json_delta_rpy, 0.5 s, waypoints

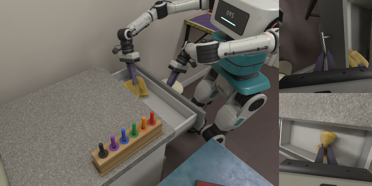R 574 -112 821, -4 38 -92, 36 -86 -37, 12. L 383 -62 758, 49 18 -85, 80 29 52, 12. Base. Camera 815 705 1517, -24 -70 -68, -95 32 0

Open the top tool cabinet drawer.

{"right": {"position": {"x": 14.7, "y": -42.5, "z": -52.4}, "rotation": {"roll": 0.1, "pitch": -0.3, "yaw": 0.2}, "grip": 0.05}, "left": {"position": {"x": -1.7, "y": -2.7, "z": 0.1}, "rotation": {"roll": -0.5, "pitch": 0.3, "yaw": 0.1}, "grip": 0.00}, "base": {"forward": -0.2, "left": 0.0, "turn_left": 0.0}}
